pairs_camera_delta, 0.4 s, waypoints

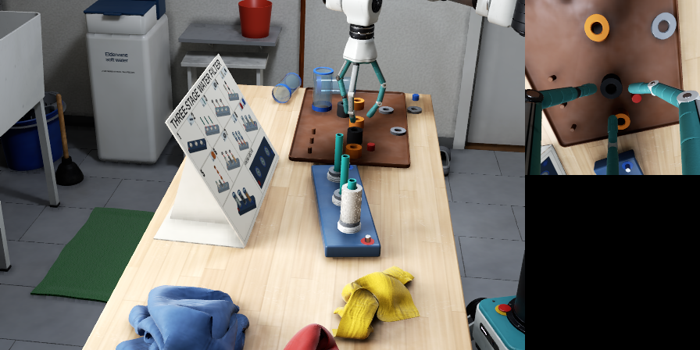R 241 -156 1922, 0 89 45, 61 36 -70, 53, tips 0 -32 199, 28 16 200, -28 17 199. Base. Camera 1642, 0 -89 -46

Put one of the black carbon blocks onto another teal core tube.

position x=-1 y=+47 z=+27 rotation rx=+0.5 ry=-0.6 rz=-0.1 grip=+1 thumb thumb_x=+0 thumb_y=+0 thumb_z=+0 index index_x=+0 index_y=+0 index_z=+0 middle middle_x=+0 middle_y=+0 middle_z=+0 | base forward=+0 left=+0 turn_left=+0.0
